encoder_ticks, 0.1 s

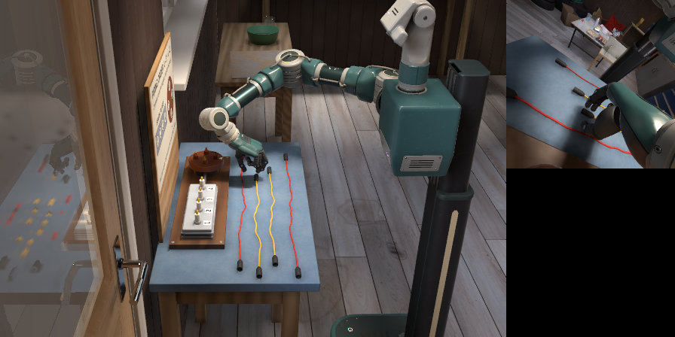R joints 91 37 -108 79 116 -106 -137, 478 -201 41, -4 -9 -100, -100 0 4, 28, tips 15 25 124, 24 68 126, 6 68 125, -10 40 66, -21 39 60. Torso joints 640. Base. Camera 488 1500 1001, -1 -87 -49, -100 1 0
3086,2470,824,2951,3372,839,490,28,15,25,124,24,68,126,6,68,125,-10,40,66,-21,39,60,640,0,0,2048

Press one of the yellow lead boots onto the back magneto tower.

3070,2472,822,2971,3368,857,514,27,15,26,125,23,68,125,6,68,125,-10,40,67,-21,39,59,640,0,0,2048
